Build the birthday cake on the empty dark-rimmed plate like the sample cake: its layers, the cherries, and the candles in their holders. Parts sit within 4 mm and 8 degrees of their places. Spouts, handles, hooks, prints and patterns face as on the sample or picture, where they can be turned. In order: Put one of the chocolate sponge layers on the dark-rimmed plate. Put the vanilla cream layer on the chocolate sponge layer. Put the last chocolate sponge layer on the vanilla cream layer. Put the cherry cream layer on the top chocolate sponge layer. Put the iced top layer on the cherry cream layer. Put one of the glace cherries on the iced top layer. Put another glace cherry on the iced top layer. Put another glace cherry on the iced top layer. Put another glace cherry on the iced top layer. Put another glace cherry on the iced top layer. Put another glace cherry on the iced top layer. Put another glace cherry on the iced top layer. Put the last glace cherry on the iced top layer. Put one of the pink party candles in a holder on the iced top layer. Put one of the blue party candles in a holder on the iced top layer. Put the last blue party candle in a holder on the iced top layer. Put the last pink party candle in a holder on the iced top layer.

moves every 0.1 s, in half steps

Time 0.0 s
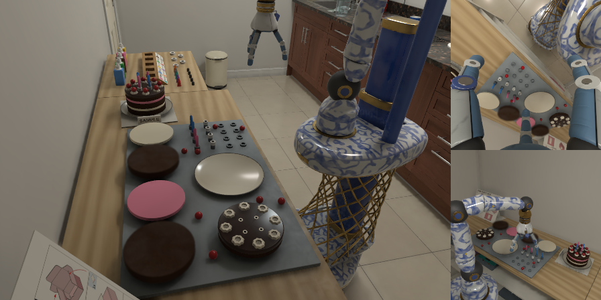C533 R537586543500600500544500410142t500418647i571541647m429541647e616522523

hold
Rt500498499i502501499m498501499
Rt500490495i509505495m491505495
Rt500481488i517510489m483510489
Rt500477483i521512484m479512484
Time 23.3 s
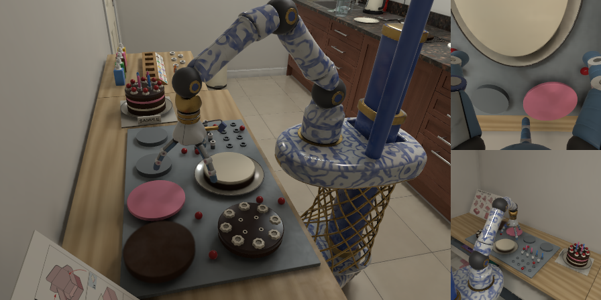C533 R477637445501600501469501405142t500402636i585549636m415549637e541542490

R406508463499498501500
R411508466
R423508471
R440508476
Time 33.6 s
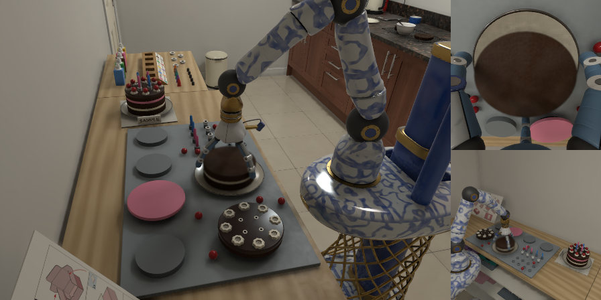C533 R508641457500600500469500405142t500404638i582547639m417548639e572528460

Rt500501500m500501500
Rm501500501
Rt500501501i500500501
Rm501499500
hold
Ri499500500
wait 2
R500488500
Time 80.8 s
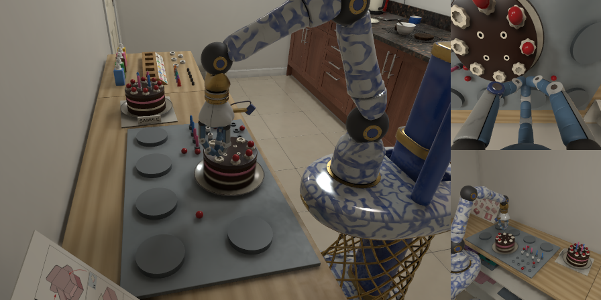C533 R498619440500600500469500405000t500493647i507504647m494504647e573528456

R492502479t500490500i508504500m492504500
R486520462t500484500i513508500m487508500
R482536450t500486500i513508500m487508500
R477550440
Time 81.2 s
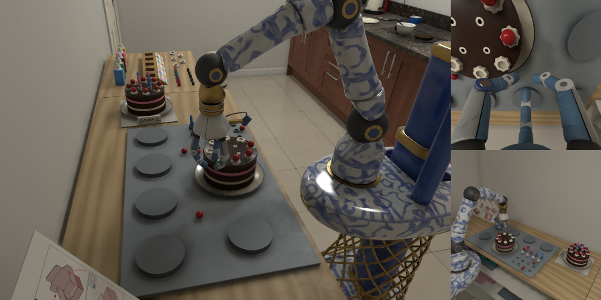C533 R495625431500600500469500405027t500477647i518511646m482511647e568530454

R476556436i504502500
R476558436
R479554441
R483546451
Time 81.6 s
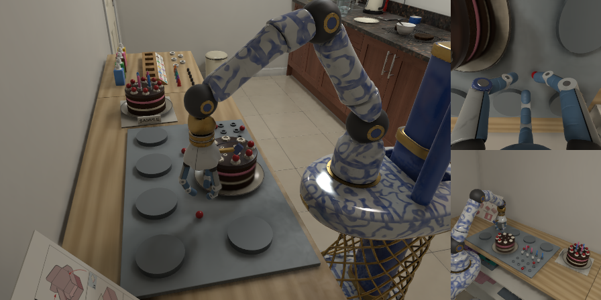C533 R490638417501600500469500405032t500476647i521512647m479512647e557537448

R486536462
R491524475
R495514485
R497504494
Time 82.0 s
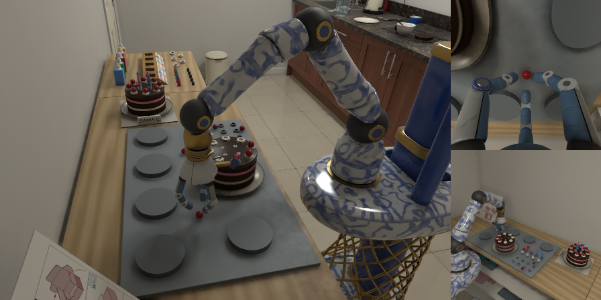C533 R488642412500600500470500405032t500476647i521512647m479512647e552541445

hold
R500500500
hold
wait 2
R501508501
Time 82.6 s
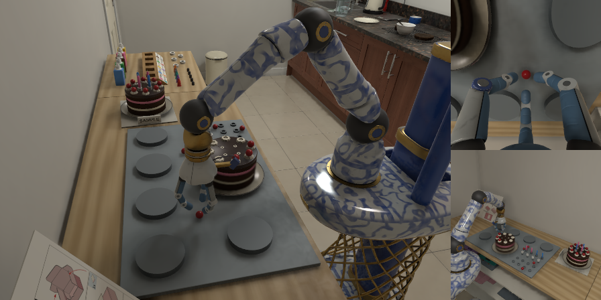C533 R488642412500600500470500405032t500476647i521512647m479512647e552541445

R501516499
R501526499
R500532500501500501500
R500526500
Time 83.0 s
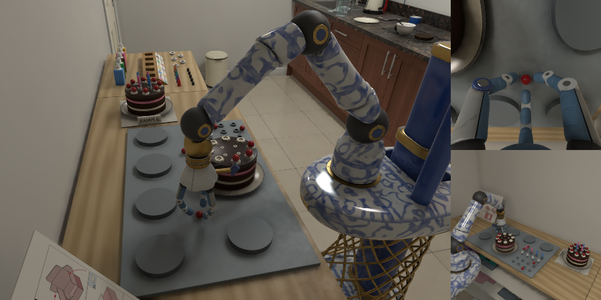C533 R488648412500600500469500405032t500476647i521512647m479512647e550543444

R500516500t500503500i498499500m502499500
R501508501t500505500i496498500m504498500
R500504500t500505500i496498500m504498500
Rt500505500i496498500m504497500
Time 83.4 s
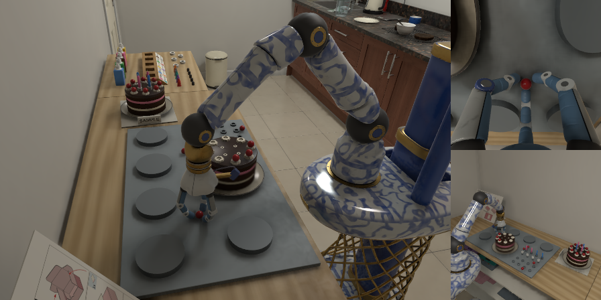C533 R488650412500600501470500405025t500481647i518510647m482511647e549543444

Rt500505500i496497500m504497500
Rt500505500i496497500m504497500
Rt500501500i498499500m502499500
Rt500503498i496498497m505498497
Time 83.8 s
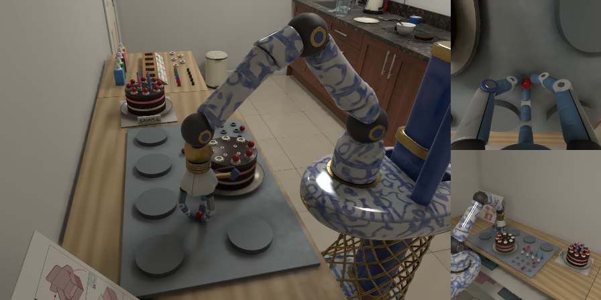C533 R488650412500600501470500405018t500484647i515509647m484509647e549543444

Rt500506496i491495495m509495495
hold
hold
R500488500
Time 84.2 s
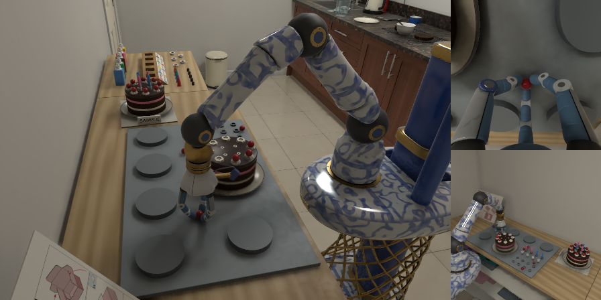C533 R488650412500600501470500405016t500485646i514508646m486508646e549543444

R500472503
R505454513
R511440527
R518432548
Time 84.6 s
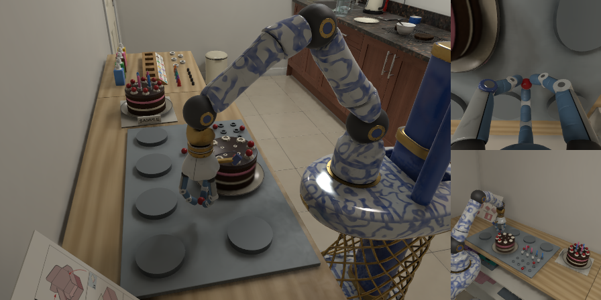C533 R490639416499600500469500405016t500485646i514508646m486508646e554539446

R524428564
R528432576
R529438580500502497500
R529450580
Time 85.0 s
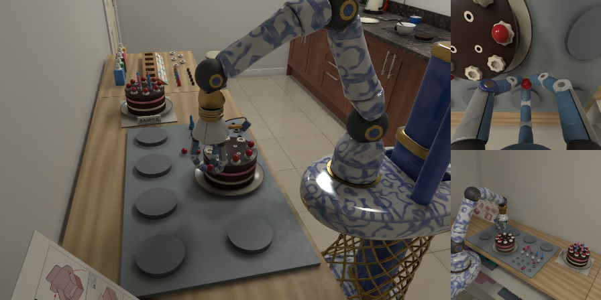C533 R496625433500600500469500405016t500485646i514508646m486508646e567531454

R526466574
R521488559
R514506541
R508516521
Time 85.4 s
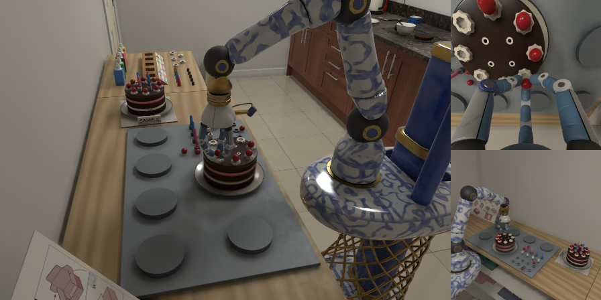C533 R500623444500600500469500405016t500485646i514508646m486508646e574527457

R502520507t500504498i494497497m505497497
R500514500t500501499i498499499m502499499
Rt500499500i501500500m499500500
R500500500t500499500i501501500m499501500
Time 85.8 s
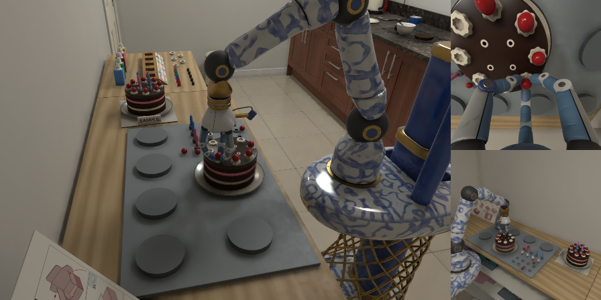C533 R500625444500600500469500405018t500484646i515508646m484509646e573528457

Rt500498500i502501500m498501500
Rt500498500i502501500m498501500
Rt500497500i503502500m497502500
Rt500497500
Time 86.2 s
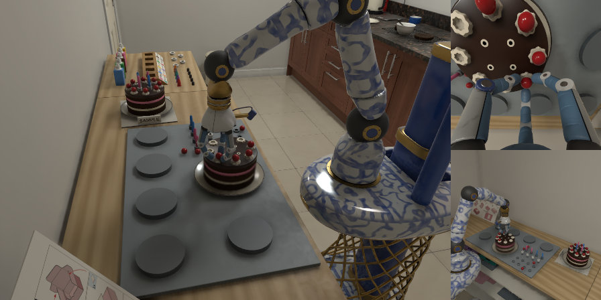C533 R500625444500600500469500405023t500481646i517510646m482510646e573528457

Rt500497500
hold
hold
R500488500t500497500i502501500m498501500
R501476501
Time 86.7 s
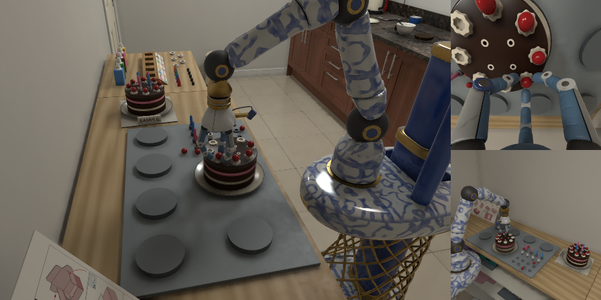C533 R500624444500600500469500405028t500478646i519511646m480511646e573528457

R497466509500508500500
R492462517500516500500
R485470533500520500500
R480482550500522500500
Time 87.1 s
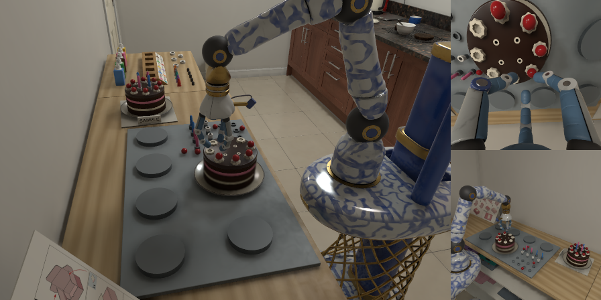C533 R498617448500600500459500409032t500476646i521512646m479512646e575527458

R472498567500526500500t500500501
R468512577500532500500
R466524580500534500500
R466534580500534500500
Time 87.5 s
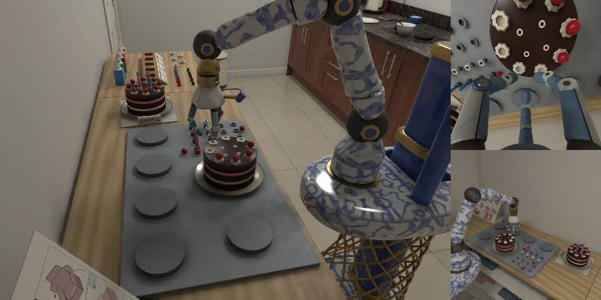C533 R492619465500600500439500420032t500476647i521512646m479512646e569530462

R467544579501534501500
R470550576501534501500
R474556566501534501500
R476558554501530501500
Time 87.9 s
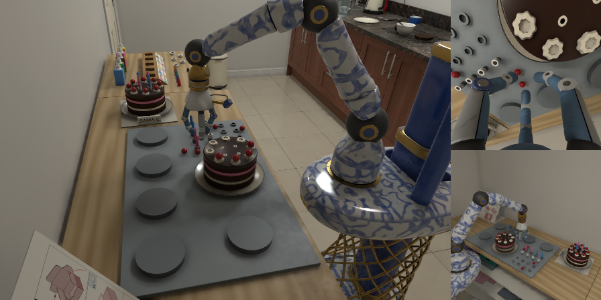C533 R485630481501600500421500439032t500476647i521512646m479512646e559536467

R484556540501526501500
R491550524500520500500
R495536511500514500500
R497522506501508501500
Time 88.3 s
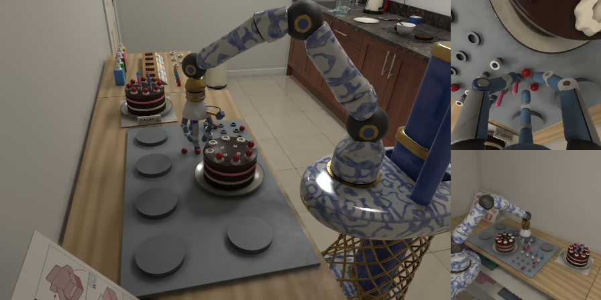C533 R482641488501600500412501452032t500476647i521512646m479512646e552541470

R500510500501504501500
R501502499
hold
hold
hold
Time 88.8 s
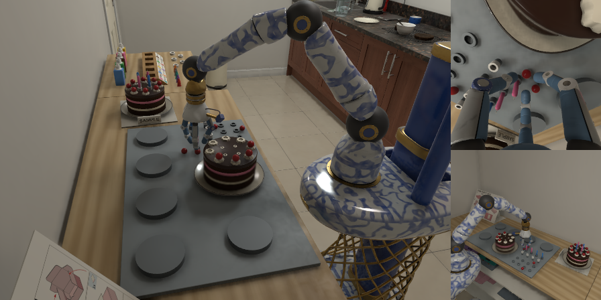C533 R482642488500600500411500454032t500476647i521512646m479512646e552541470

R501506499
R503516497
R503526497
R501530499
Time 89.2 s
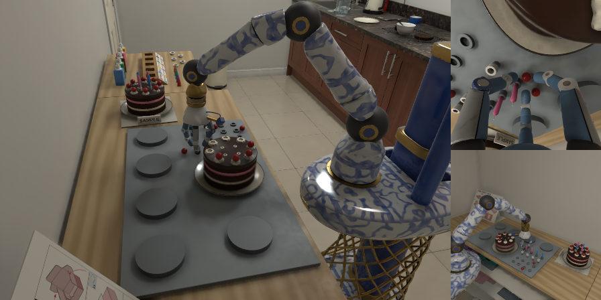C533 R483645487500600500411500454032t500476647i521512646m479512646e551542470

R500526500
R500518500t500503500i498499500m502499500
R500510500t500506500i496498500m504498500
hold
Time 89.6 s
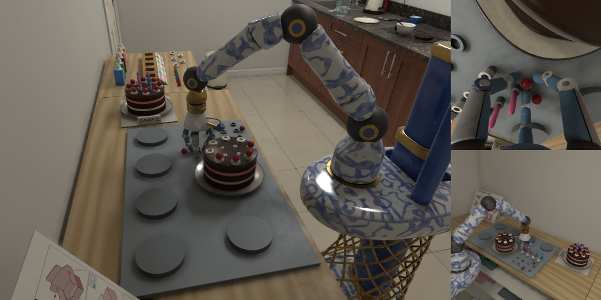C533 R483650487500600500411500454028t500479647i519511646m481511646e550543470

R500500500t500506500i496498500m504498500
Rt500506500i496498500m504498500
Rt500506500i496498500m504498500
Rt500501500i498499500m501500500
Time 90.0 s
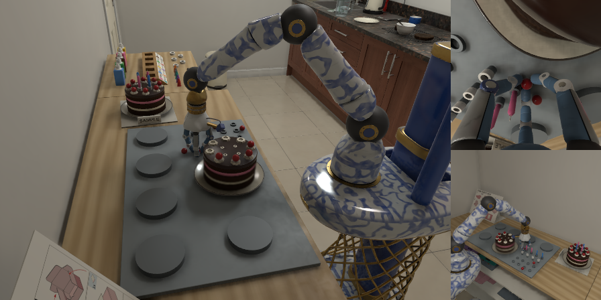C533 R483650487500600500411500454019t500485647i516509647m484509647e550543470

Rt500503498i496497498m504497498
Rt500507496i492495495m508495495
R500498500
R500488500
